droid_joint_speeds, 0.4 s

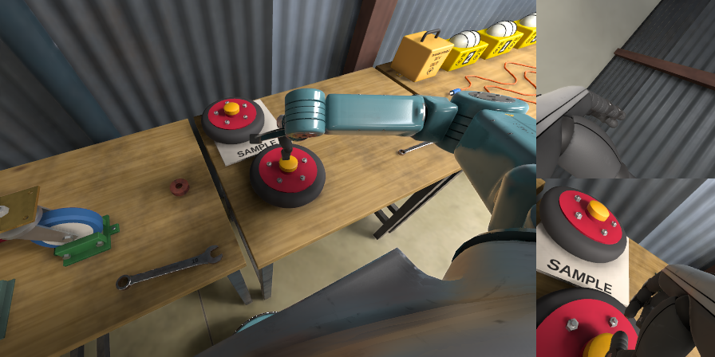R joints 68 52 -74 123 34 -93 88, 484 -242 106, 0 -1 -100, 92 -39 0, 10, tips 18 29 107, 18 65 108, 7 43 74. L joints 33 99 20 133 34 -80 145, 434 438 631, 100 -9 2, -8 -96 -26, 96, tips 15 12 123, 21 -106 124, 4 -106 125. Torso joints 309. Base. Head -25 54. Camera 134 -31 535, 53 -25 -81, -42 -91 0

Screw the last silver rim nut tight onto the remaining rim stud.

[-0.06, 0.45, 0.03, 0.08, 0.18, 0.73, -0.68, 0.89, 0.000, 0.000, 0.000, 0.000, 0.000, 0.000, 0.000, 0.000, 0.000, 0.00, 0.00, 0.00, 0.00, 0.00, 0.00, 0.00, 0.00, 0.000, 0.000, 0.000, 0.000, 0.000, 0.000, 0.000, 0.000, 0.000, 0.000, 0.000, 0.000, 0.000, 0.00, 0.00]
